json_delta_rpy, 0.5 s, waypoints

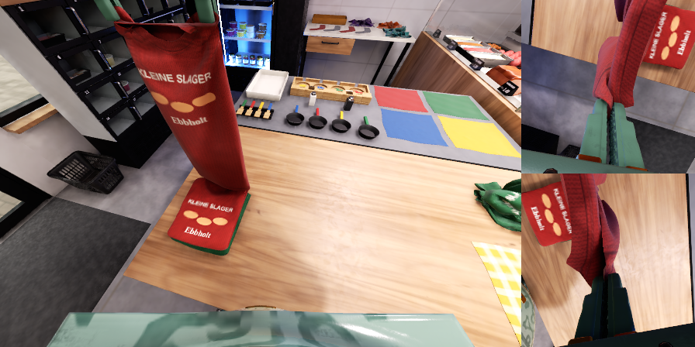R 475 75 1304, 14 -3 -99, 96 -24 14, 3. L 519 235 1298, 15 -5 -99, -96 23 -16, 5. Base. Head 0 52. Camera 148 1 1351, 62 0 -78, 0 -100 0

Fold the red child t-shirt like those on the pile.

{"right": {"position": {"x": -0.3, "y": -1.8, "z": 0.5}, "grip": 0.00}, "left": {"position": {"x": -0.2, "y": -0.1, "z": 0.2}, "grip": 0.06}, "base": {"forward": 0.0, "left": 0.1, "turn_left": 0.0}, "head": {"pan": 0.1, "tilt": 0.0}}
